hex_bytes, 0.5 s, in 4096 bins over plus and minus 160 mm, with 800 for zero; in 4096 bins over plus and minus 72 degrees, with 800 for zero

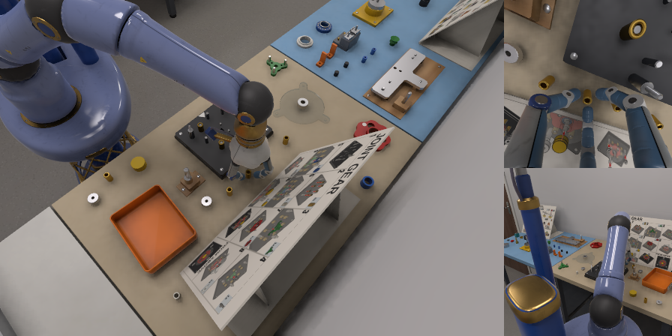R 10 638 336, -1 100 1, 77 0 64, 27, tips 0 -21 146, 19 11 146, -19 10 147. Base. Camera 1517, 3 88 47, 100 -3 0

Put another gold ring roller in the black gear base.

7FA7FA834800800800DB68008418007C67DE8018297EC801800800800
